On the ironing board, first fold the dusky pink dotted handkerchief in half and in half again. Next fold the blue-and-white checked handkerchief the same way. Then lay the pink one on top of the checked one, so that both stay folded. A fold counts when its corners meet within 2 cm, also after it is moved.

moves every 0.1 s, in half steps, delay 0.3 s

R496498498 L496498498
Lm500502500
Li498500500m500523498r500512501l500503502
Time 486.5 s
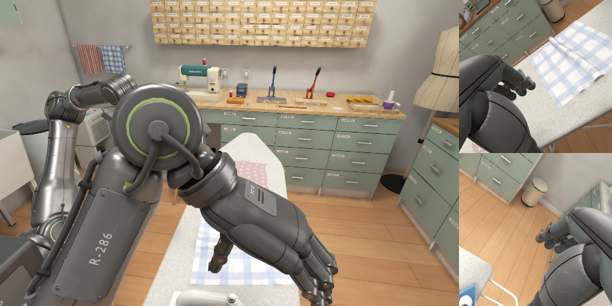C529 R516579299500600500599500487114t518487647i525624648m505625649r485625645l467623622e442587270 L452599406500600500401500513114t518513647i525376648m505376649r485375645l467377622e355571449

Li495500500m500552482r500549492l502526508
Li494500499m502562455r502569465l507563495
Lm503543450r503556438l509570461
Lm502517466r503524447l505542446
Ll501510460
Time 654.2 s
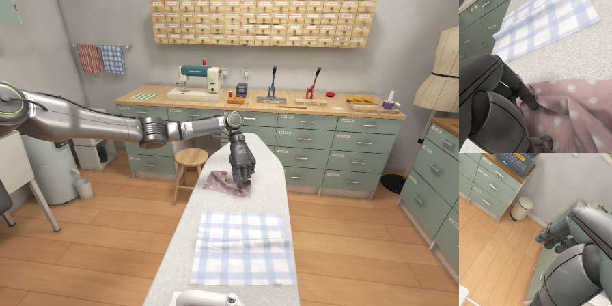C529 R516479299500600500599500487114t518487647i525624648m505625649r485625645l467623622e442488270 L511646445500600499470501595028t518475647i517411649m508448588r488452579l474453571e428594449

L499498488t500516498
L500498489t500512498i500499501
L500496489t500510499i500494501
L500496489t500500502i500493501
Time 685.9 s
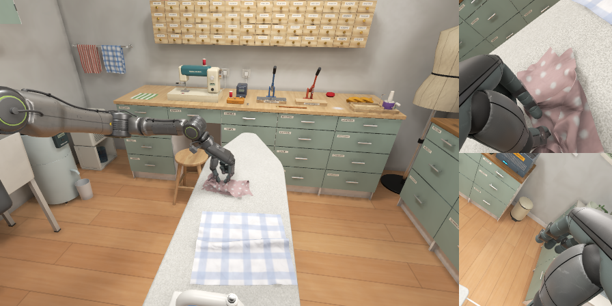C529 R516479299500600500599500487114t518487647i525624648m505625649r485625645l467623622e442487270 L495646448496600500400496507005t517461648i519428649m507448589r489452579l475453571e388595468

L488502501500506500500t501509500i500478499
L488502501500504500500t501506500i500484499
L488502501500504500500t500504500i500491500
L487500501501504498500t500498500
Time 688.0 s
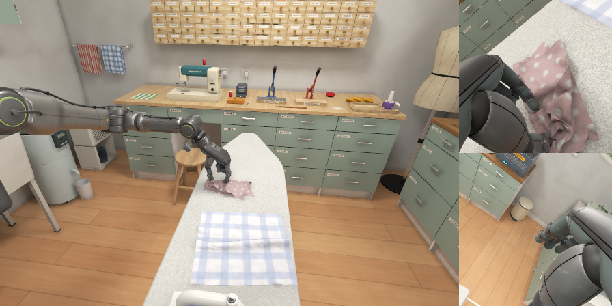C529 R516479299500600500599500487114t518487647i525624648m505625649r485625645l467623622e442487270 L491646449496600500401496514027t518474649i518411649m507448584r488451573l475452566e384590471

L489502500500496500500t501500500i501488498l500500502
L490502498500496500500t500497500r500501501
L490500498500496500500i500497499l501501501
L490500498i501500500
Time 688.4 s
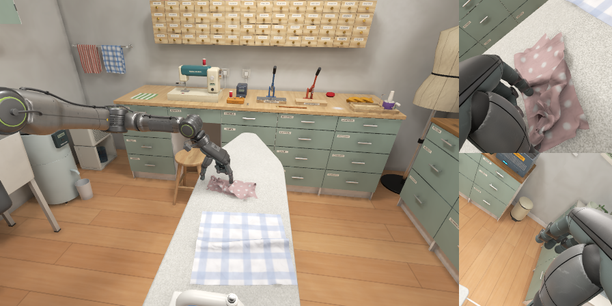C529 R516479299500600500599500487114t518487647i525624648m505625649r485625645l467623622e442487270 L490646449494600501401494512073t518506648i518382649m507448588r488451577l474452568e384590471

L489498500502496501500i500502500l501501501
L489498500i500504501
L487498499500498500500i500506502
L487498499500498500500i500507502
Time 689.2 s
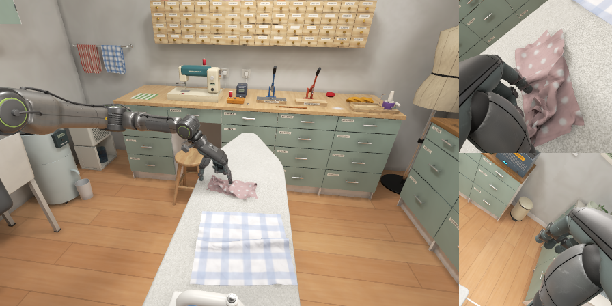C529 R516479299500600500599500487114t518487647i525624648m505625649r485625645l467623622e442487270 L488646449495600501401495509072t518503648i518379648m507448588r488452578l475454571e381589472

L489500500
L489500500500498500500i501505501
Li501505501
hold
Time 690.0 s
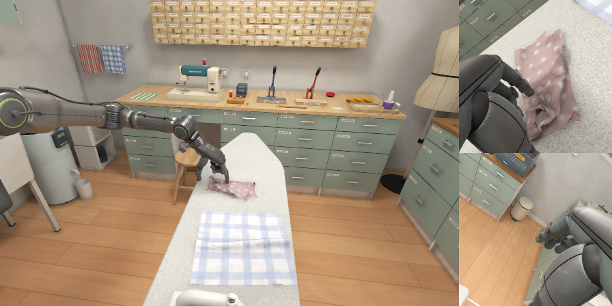C529 R516479299500600500599500487114t518487647i525624648m505625649r485625645l467623622e442487270 L486646449497600500400497507069t518503648i518386649m507448588r488452578l475454571e379587473

L496476498t500496500i500503500
L496454498t500493501i500505500
L501438498t500490501i500507500
L505438498502498501500t500489500i500508500
L506454496500494500500t500490500i500510500
L508470497500490500500t500491500i500510500
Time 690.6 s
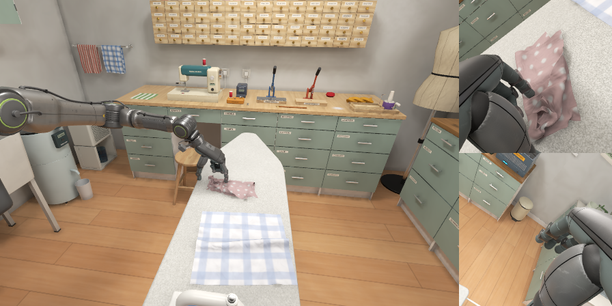C529 R516479299500600500599500487114t518487647i525624648m505625649r485625645l467623622e442488270 L486644449496600500400496507063t518500648i518390649m507448588r488452578l475454571e379585474

L507484499500488500500t500491500i500510500
L509490500500488500500t500491500i500510500
L510494498501488498500t500491500i500511500
L508496497501488498500t500490500i500511500
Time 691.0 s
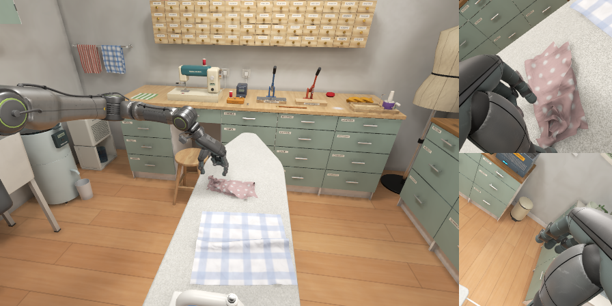C529 R516479299500600500599500487114t518487647i525624648m505625649r485625645l467623622e443488270 L487636449496600500400496505044t518487648i518402649m507448588r488452578l475454571e381578476

L508496497501488498500t500490500i500511500
L508498497501490498500t500490500i500511500
L510498498501490498500t500490500i500506500
L510498498501490498500t500494500i500506500
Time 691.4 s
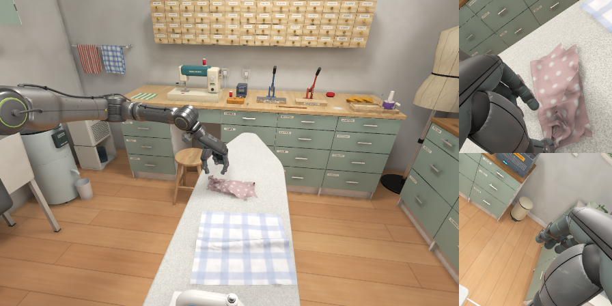C529 R516479299500600500599500487114t518487647i525624648m505625649r485625645l467623622e442487270 L489636449496600500400496498026t518475648i518415650m507448588r488452578l475454571e383580475

L507496499500490500500t500496500i500504500
L508496497500490500500t500498499i500504499
L508496497501490498500t501493498i501508498m500500498r500500499l500500499
L508498497501490498500t500498500i500501500m500501500r500500501l500500501
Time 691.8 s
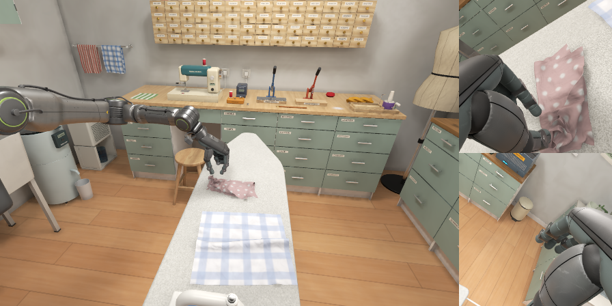C529 R516479299500600500599500487114t518487647i525624648m505625649r485625645l467623622e442488270 L491636449497600500400497493009t518463648i518425650m507448588r488452578l475454571e384583474

L508498497501490498500i500498501m500500501l500500501
L508498497501490498500m500500501
L508496497501490498500
L510496498501490498500r500500499
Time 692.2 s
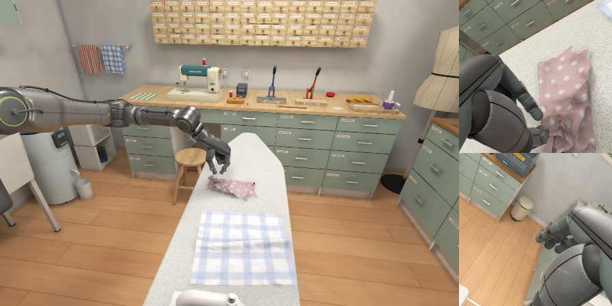C529 R516479299500600500599500487114t518487647i525624648m505625649r485625645l467623622e443488270 L492636449497600500401497487000t518459647i519432649m507448587r488452578l475454570e386585473

L510496498500490500500
L510496498500490500500
L507498499500490500500
L507498499501490498500
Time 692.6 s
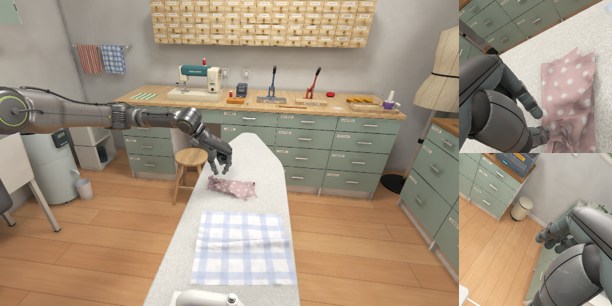C529 R516479299500600500599500487114t518487647i525624648m505625649r485625645l467623622e443488270 L494636449498600500402498482004t518460648i519429650m507448589r488452579l475453571e387587472

L508498497501490498500
L510496498501490498500
L510496498501490498500
L508496497501490498500
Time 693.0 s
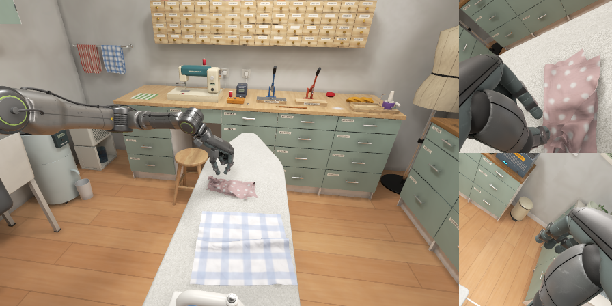C529 R516479299500600500599500487114t518487647i525624648m505625649r485625645l467623622e443488270 L496636449498600500403498476004t518460648i519429650m507448589r488452578l475453571e389590470

L508498497501490498500
L508498497501490498500
L508498497501488498500
L508500497500488500500
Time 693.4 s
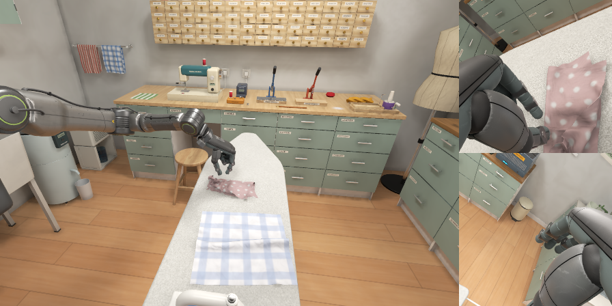C529 R516479299500600500599500487114t518487647i525624648m505625649r485625645l467623622e442488270 L497636449499600500404499471004t518460648i519429650m507448589r488452578l475453571e391592469

L510506498499488502500
L512514499499490506500
L509522500496494509500
L506528501497498512500
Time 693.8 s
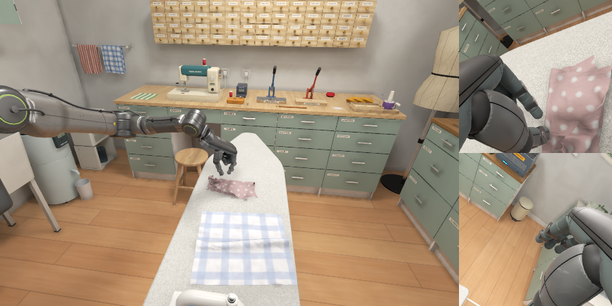C529 R516479299500600500599500487114t518487647i525624648m505625649r485625645l467623622e442488270 L499636448500600500406500466004t518460648i519429650m507448589r488452578l475453571e393595467

L502532501494500513500
L501532498494500513500
L501532498494500513500
L501532498496500514500
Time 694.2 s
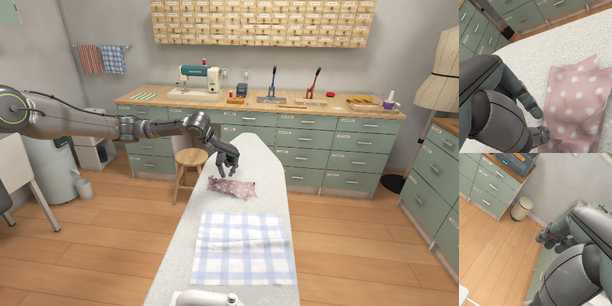C529 R516479299500600500599500487114t518487647i525624648m505625649r485625645l467623622e442488270 L501639448495600498408495462004t518460648i519429650m507448589r488452578l475453571e397599464

L500522500
hold
hold
hold
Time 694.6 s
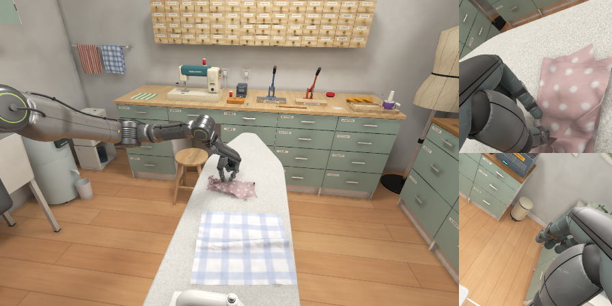C529 R516479299500600500599500487114t518487647i525624648m505625649r485625645l467623622e443488270 L501645448488599495408487462004t518460648i519429650m507448589r488452578l475453571e400602461

Li499498500
hold
L495504498500498500500t500501500i499497500
L491502496500492500500t500504500i499493500
L488502493501484498500t500507500i498488500
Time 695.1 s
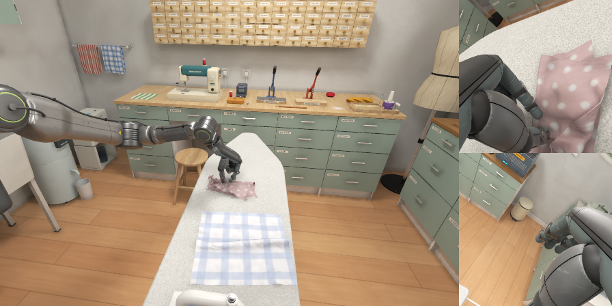C529 R516479299500600500599500487114t518487647i525624648m505625649r485625645l467623622e442488270 L501646448486599495409485462003t518460648i519430649m507448589r488452578l475453571e401603460

L484502491502480496500t500510500i498483500
L483500490503480493500t500511500i499480500
L481500489503484493500t500511500i499476500
L481502489503486493500t500511500i499476500
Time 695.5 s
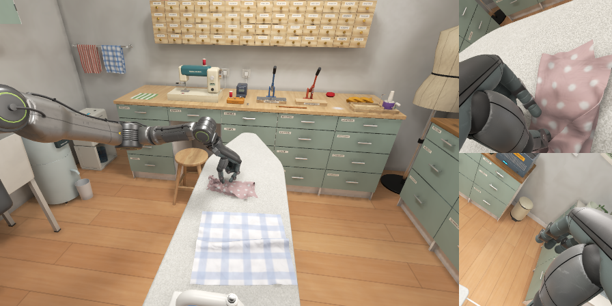C529 R516479299500600500599500487114t518487647i525624648m505625649r485625645l467623622e442488270 L500646448487599494410486458011t518465648i518425648m507448589r488452578l475453571e401603459

L483502488502490495500t500511500i500477499
L483502488503490497500t500511500i501478499
L483502488503492497500t500511500i501480499
L483502488t500511500i501482499
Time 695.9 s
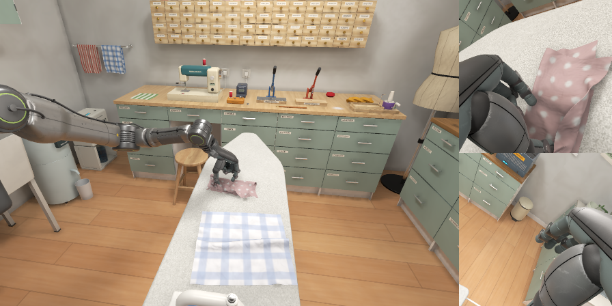C529 R516479299500600500599500487114t518487647i525624648m505625649r485625645l467623622e442487270 L498646446492600495414491450036t518480648i517403647m507448589r488452578l475453571e398605459

L483502488501494498500t500511500i501486498
L483500490501494498500t500511500i501489498
L483498488t500511499i500491498
L483498488501496498500t500510499i500493498
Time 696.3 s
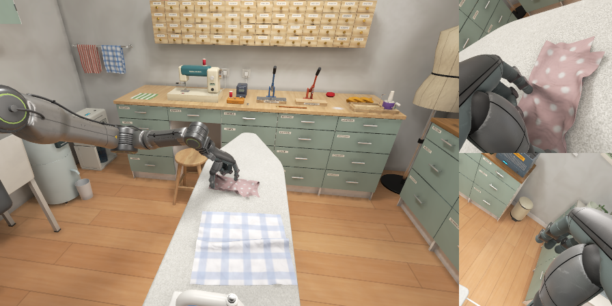C529 R516479299500600500599500487114t518487647i525624648m505625649r485625645l467623622e442487270 L496646445494600497416493447062t518494648i518379647m507448589r488452578l475453571e396607459

L485496489t500508499i500497499
L485496489501496498500i499506503
L485498489i499510504
L484498486i499510504
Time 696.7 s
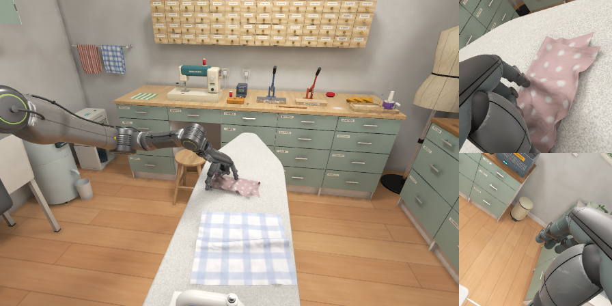C529 R516479299500600500599500487114t518487647i525624648m505625649r485625645l467623622e442487270 L494646443495600497417494445082t518508648i519367644m507448589r488452578l475453571e395608458

L484498486501498498500
L483500488i500503501
hold
L492498494
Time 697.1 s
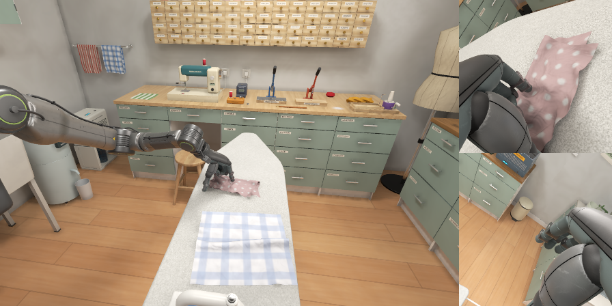C529 R516479299500600500599500487114t518487647i525624648m505625649r485625645l467623622e442487270 L492646441496600497418495443080t518511647i518377648m507448589r488452578l475453571e393609458

hold
Li500503501
hold
Li501504501
